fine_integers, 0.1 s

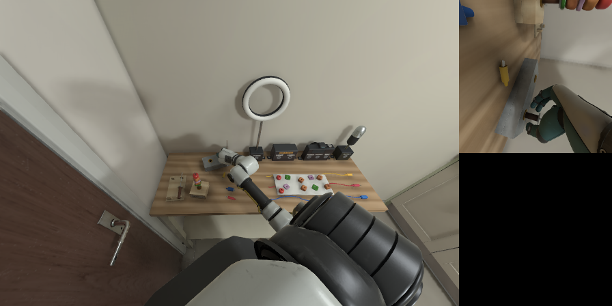R 521 -368 61, 64 -53 -55, 66 75 4, 30, tips 15 24 124, 23 69 126, 6 69 125, -10 41 61, -22 40 55. Base. Head -36 47. Camera 55 -51 697, 55 -39 -74, -59 -81 0
52139,-36846,6092,7891,20313,-3662,2995,1465,2402,12432,2341,6910,12551,600,6885,12521,-983,4109,6059,-2199,3989,5452,0,0,0,-6258,8278

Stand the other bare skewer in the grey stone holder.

51247,-35799,6516,7954,20484,-3616,3049,1507,2369,12374,2337,6902,12552,597,6906,12519,-983,4109,6259,-2065,3958,5846,6,1,4,-6252,8280
